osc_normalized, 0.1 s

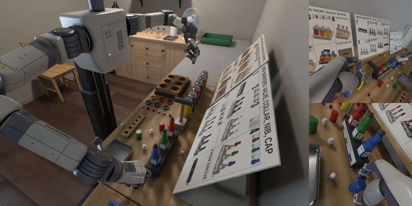R 488 -414 35, 0 1 -100, 64 77 1, 35, tips 14 22 124, 24 71 125, 6 72 126, -10 42 58, -22 41 53. L 456 153 284, -26 -72 -64, -94 34 0, 0, tips 33 -78 95, 28 -110 121, 5 -40 64, -9 -38 59, -22 -37 55. Base. Camera 684 -635 601, -37 71 -60, 89 46 -1

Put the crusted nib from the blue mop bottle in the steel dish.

[0.000, 0.000, 0.012, 0.000, 0.000, 0.000, 0.24, 0.006, -0.001, 0.000, 0.000, 0.000, 0.000, 0.000, 0.000, 0.000, 0.000, 0.000, 0.000, 0.003, -0.003, 0.011, 0.000, 0.000, 0.000, 0.000, 0.000, 0.000, 1.00, 0.000, 0.000, 0.000, 0.000, 0.000, 0.000, 0.000, 0.000, 0.000, 0.000, 0.000, 0.000, 0.000, 0.000, 0.000, 0.000, 0.000, 0.000]
